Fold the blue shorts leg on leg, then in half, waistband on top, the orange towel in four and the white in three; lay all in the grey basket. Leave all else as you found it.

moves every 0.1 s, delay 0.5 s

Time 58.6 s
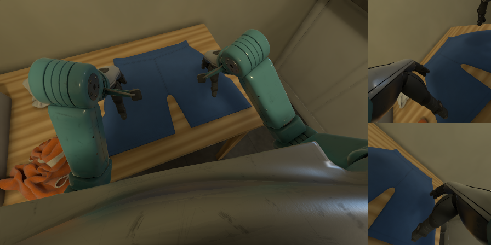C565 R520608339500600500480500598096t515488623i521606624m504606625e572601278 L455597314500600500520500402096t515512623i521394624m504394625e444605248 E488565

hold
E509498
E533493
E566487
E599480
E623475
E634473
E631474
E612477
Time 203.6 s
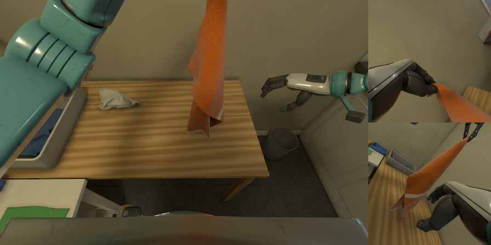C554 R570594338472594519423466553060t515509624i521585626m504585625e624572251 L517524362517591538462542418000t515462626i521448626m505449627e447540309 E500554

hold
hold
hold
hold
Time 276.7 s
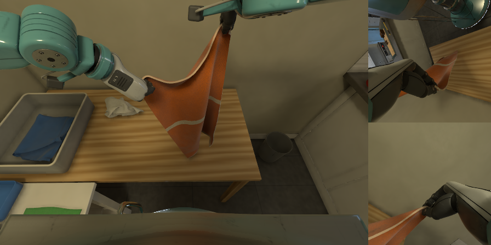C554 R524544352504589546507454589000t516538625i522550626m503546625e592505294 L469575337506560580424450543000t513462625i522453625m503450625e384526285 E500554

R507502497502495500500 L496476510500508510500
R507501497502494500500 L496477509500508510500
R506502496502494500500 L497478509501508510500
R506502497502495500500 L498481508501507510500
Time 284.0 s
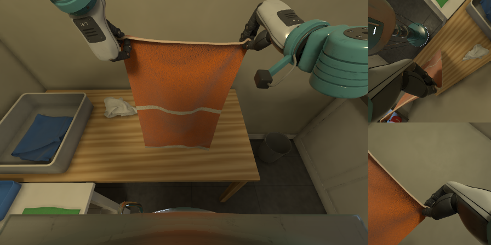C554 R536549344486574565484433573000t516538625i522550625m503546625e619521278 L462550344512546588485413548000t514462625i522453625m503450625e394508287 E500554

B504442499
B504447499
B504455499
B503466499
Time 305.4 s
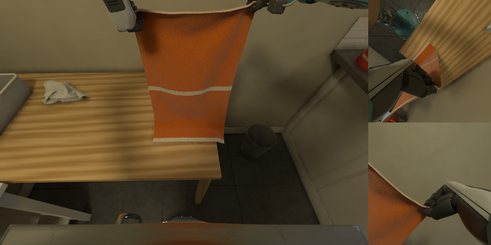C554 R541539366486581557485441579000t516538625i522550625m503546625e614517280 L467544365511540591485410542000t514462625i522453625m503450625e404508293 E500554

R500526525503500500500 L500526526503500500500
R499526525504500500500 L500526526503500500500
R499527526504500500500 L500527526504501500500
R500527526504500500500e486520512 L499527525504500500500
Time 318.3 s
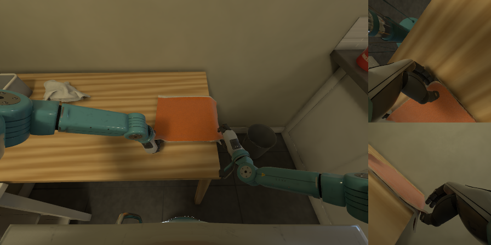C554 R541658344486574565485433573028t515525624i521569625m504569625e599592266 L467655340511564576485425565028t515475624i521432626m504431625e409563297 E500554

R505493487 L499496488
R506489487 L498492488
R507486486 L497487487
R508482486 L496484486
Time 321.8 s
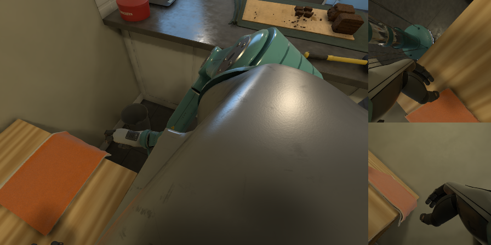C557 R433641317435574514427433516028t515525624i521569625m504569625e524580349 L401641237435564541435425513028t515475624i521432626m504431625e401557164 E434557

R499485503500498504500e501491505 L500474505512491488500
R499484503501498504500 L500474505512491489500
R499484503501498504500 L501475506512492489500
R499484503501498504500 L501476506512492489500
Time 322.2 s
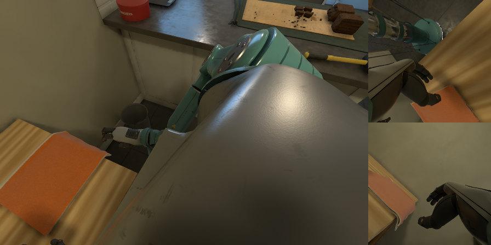C557 R432638317431572513430430514052t515514624i521581625m504581625e525579350 L401635238439566544425434497050t515485624i521420626m504420626e402554158 E434557

R499485503501498504500 L501479506512492488500
R499487503500498503500 L501483505512492488500
R500488503500498503500 L502487505512492489500
R501490502501498504500 L503492506512492489500
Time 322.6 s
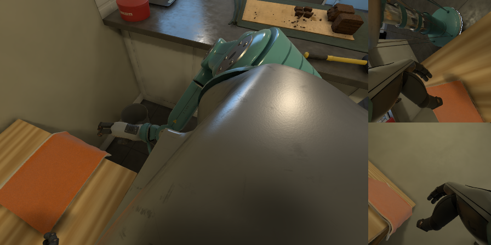C557 R432631319428568511433427511059t515510624i521584625m504584625e526576352 L401624240445568548417450476060t515491624i521416626m504416625e404550150 E434557

R502491502501499504500 L503494506512492489500
R503492503501499504500 L504495506512491488500e505505493
R503492503501498504500 L505496506512491488500
R503492503500498503500 L506496507512492489500
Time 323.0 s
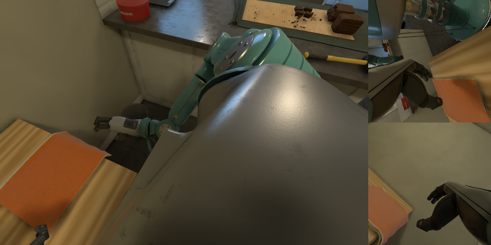C557 R431625320424564510436423509060t515510624i521584625m504584625e528573354 L402616243451568554414470459060t515491624i521416626m504416625e406548144 E434557

R503491503500498503500 L507496508512492489500
R503491503501498504500 L509496508512492489500
R503492503501498504500 L509497508512492489500
R504492504501498504500 L510497508512492489500
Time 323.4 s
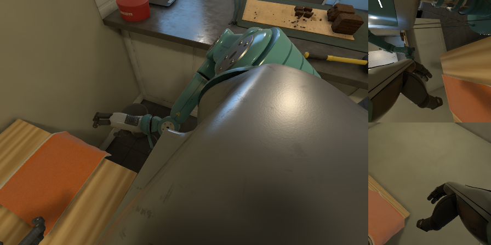C557 R432620321420559509441419506060t515510624i521584625m504584625e530570355 L404613246455566560418496443060t515491624i521416626m504416625e409551139 E434557

R504492504501498504500 L510497508512491489500
R504492503500498504500 L511497509512491489500
R504492503500498503500 L511497509513492488500
R505493504501498503500 L512497508513492488500
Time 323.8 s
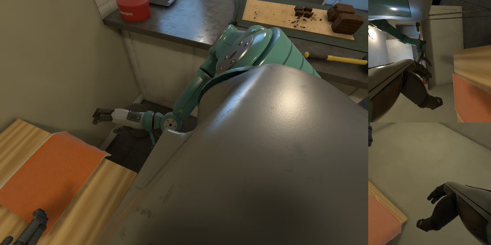C557 R433617322417555507445417504060t515510624i521584625m504584625e531568355 L407611249458563566425517436060t515491624i521416626m504416625e412557137 E434557

R505493504501498504500 L512498508512491489500
R504494503501498504500 L512498509512491489500
R504494503501498504500 L511498508512492489500
R504494503500499504500 L511499507512492489500
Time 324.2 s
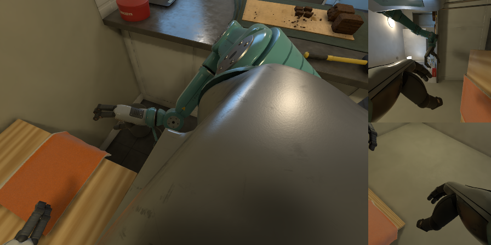C557 R435613323414551505449414502060t515510624i521584625m504584625e533566356 L411610253459558571438540432060t515491624i521416626m504416625e420570135 E434557

R505495503500499503500 L511499507512491489500
R504496503501498503500 L511500507512491488500e549528516
R504496504501498504500 L511500507512491488500
R504496503501498504500 L510499507512491489500
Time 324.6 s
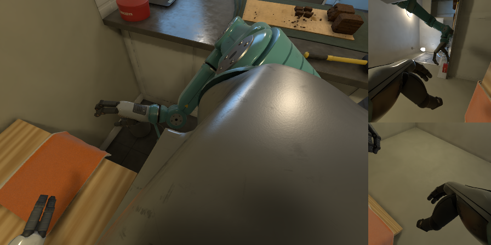C557 R437610325411546503454411499060t515510624i521584625m504584625e535564357 L416609256460552576455561435060t515491624i521416626m504416625e435586135 E434557

R504497502500498504500 L509499507512492489500
R503497502500498504500 L509500506512492489500
R502498502501498503500 L508500505512491488500
R503499502501498503500 L507501504512491488500
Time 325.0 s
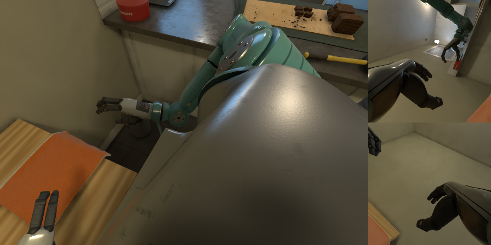C557 R438608326409541501459409497060t515510624i521584625m504584625e536563357 L421608259459545579474578443060t515491624i521416626m504416625e455599140 E434557

R503499502501498503500 L506500504511492489500
R501500501500499502500 L503501502507495493500
R500500500500500501500
L500500500
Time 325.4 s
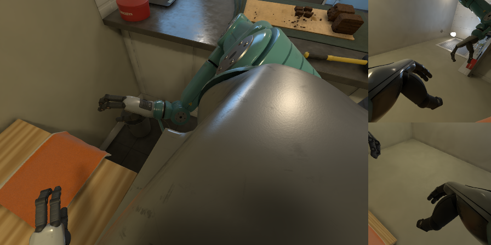C557 R440606327407536499464407495060t515510624i521584625m504584625e536562357 L424607262456538581495589455060t515491624i521416626m504416625e477607150 E434557

hold
hold
hold
E507500
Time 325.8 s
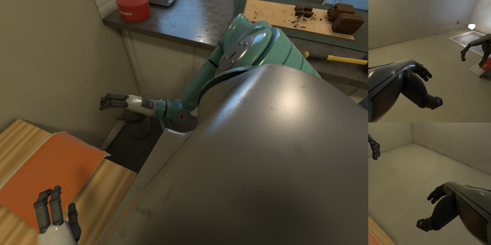C557 R441606327406533497467406494060t515510624i521584625m504584625e536562357 L426607263452533581511594468060t515491624i521416626m504416625e494607160 E434557

E528500
E558500
E591500
E619500
E637500
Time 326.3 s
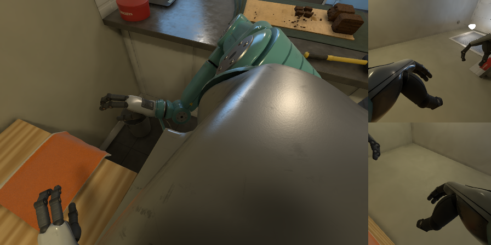C557 R441606327406533497467406494060t515510624i521584625m504584625e536563357 L426607263453533581511594467060t515491624i521416626m504416625e494607161 E434557

E644500
E639500
E622500
E594500
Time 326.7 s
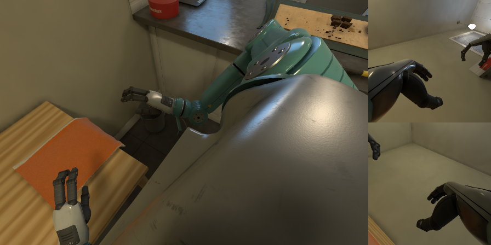C557 R461606337407533517467406500060t515510624i521584625m504584625e561563347 L434607277470533589504594466060t515491624i521416626m504416625e480607163 E446557

E559500
hold
hold
hold
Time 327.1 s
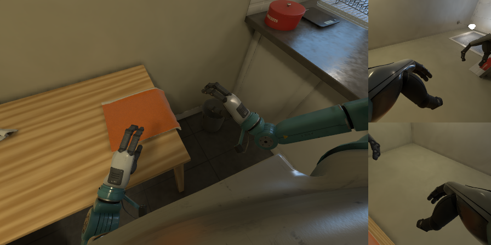C557 R528606339433533567473406519060t515510624i521584625m504584625e615563291 L471607306526533590484594470060t515491624i521416626m504416625e444607186 E481557

hold
hold
hold
hold
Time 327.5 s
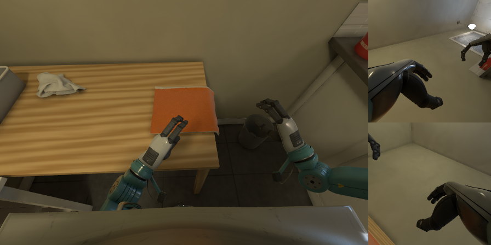C557 R561606324458533585481406527060t515510624i521584625m504584625e628563250 L496607311554533577475594477060t515491624i521416626m504416625e432607206 E499557

B500498502
B500493507
B499487514
B499480520
B499474525
B500468531
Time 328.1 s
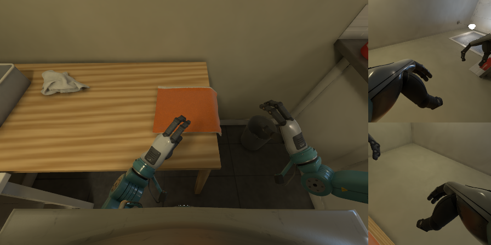C557 R562606324459533585481406527060t515510624i521584625m504584625e628563248 L497607311555533576475594477060t515491624i521416626m504416625e431607207 E500557

B500463537
B500458542
B499454546
B500449551
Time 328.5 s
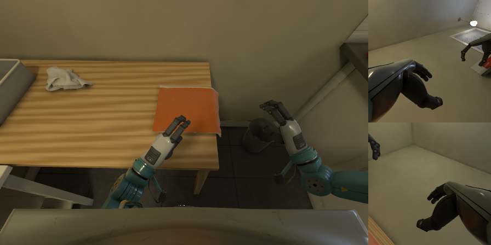C557 R562606324459533585481406527060t515510624i521584625m504584625e627563247 L497607311555533576475594477060t515491624i521416626m504416625e430607208 E500557

B500445555
B500441559
B501438563
B501435566
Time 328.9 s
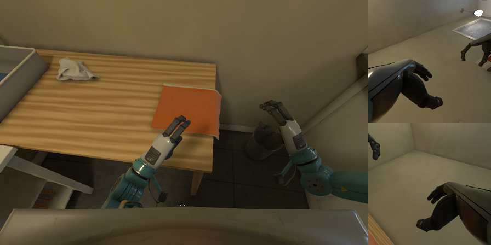C557 R562606324459533585481406527060t515510624i521584625m504584625e626563246 L497607311555533576475594477060t515491624i521416626m504416625e429607208 E500557

B501432568
B501430569
B501429571
B501428572
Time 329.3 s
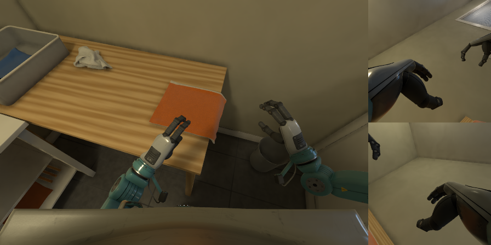C557 R562606324459533585481406527060t515510624i521584625m504584625e625563245 L497607311555533576475594477060t515491624i521416626m504416625e428607209 E500557

B502428572
B502428572
B501428572
B501429571
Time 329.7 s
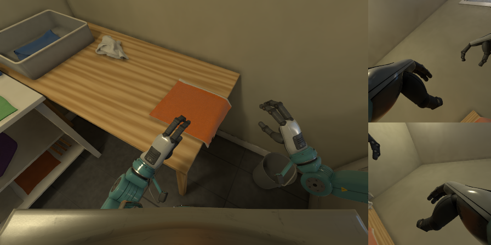C557 R562606324459533585481406527060t515510624i521584625m504584625e624563245 L497607311555533576475594477060t515491624i521416626m504416625e427607209 E500557

B501431569
B501434566
B501436564
B501439561
